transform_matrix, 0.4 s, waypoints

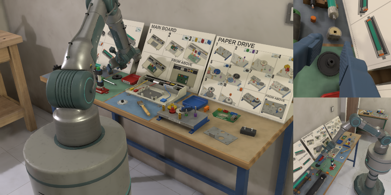R 774 194 66, 62 54 -56, 72 -67 15, 34. Base. Camera -778 -559 741, 83 31 -46, 33 -94 -6
matrix: 0.298 0.723 0.623 0.774 0.501 -0.674 0.543 0.194 0.812 0.150 -0.563 0.066; gripper: 0.034
base: 0.000 0.000 0.000

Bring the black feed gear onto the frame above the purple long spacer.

matrix: 0.303 0.718 0.627 0.777 0.499 -0.680 0.538 0.194 0.812 0.150 -0.564 0.055; gripper: 0.023
